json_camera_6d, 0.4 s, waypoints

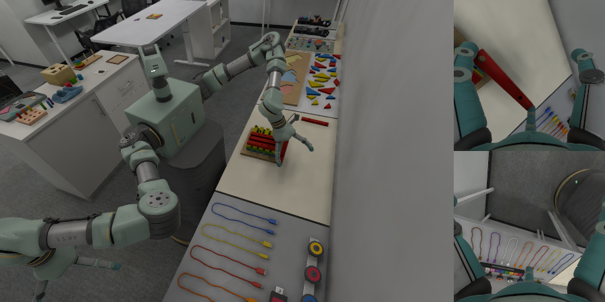R -410 331 593, 5 65 75, 49 -67 55, 142, tips 0 -108 127, 96 55 129, -96 55 129. L 284 -2 920, 50 69 52, 78 -9 -62, 142, tips 0 80 146, 82 -41 141, -79 -39 143. Base. Camera 838, -5 -66 -75
{"right": {"position": [-0.410, 0.331, 0.593], "rotation": [-0.868, -0.344, 0.359, 0.494, -0.674, 0.549], "gripper": 0.142, "thumb": [0.000, -0.108, 0.127], "index": [0.096, 0.055, 0.129], "middle": [-0.096, 0.055, 0.129]}, "left": {"position": [0.284, -0.002, 0.920], "rotation": [0.380, -0.714, 0.589, 0.781, -0.094, -0.618], "gripper": 0.142, "thumb": [0.000, 0.080, 0.146], "index": [0.082, -0.041, 0.141], "middle": [-0.079, -0.039, 0.143]}, "base": [0.000, 0.000, 0.000]}

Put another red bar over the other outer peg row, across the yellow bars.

{"right": {"position": [-0.410, 0.331, 0.593], "rotation": [-0.868, -0.343, 0.359, 0.494, -0.673, 0.550], "gripper": 0.142, "thumb": [0.000, -0.109, 0.127], "index": [0.096, 0.055, 0.128], "middle": [-0.096, 0.055, 0.128]}, "left": {"position": [0.280, -0.044, 0.957], "rotation": [0.042, -0.760, 0.649, 0.845, -0.320, -0.429], "gripper": 0.142, "thumb": [0.000, 0.080, 0.146], "index": [0.066, -0.038, 0.147], "middle": [-0.064, -0.037, 0.149]}, "base": [0.000, 0.000, 0.000]}
